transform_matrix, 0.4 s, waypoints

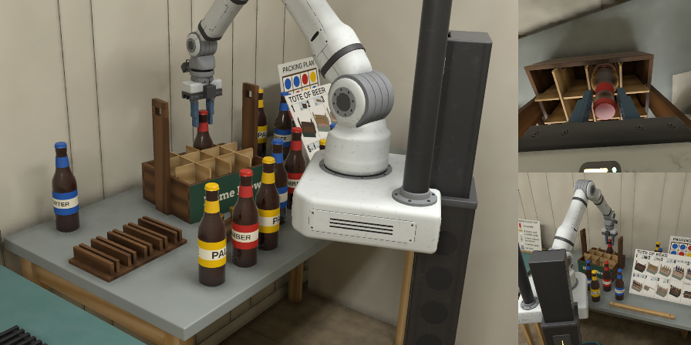R 538 -310 209, 0 0 -100, -55 -83 0, 40. Base. Camera -62 1393 733, 23 -91 -35, -97 -25 2
matrix: 0.834 -0.552 -0.001 0.538 -0.552 -0.834 -0.002 -0.310 0.001 0.002 -1.000 0.209; gripper: 0.040
base: 0.000 0.000 0.000

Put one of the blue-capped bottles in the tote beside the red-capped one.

matrix: 0.836 -0.549 0.000 0.537 -0.549 -0.836 -0.002 -0.310 0.001 0.001 -1.000 0.214; gripper: 0.046
base: -0.001 0.000 0.000
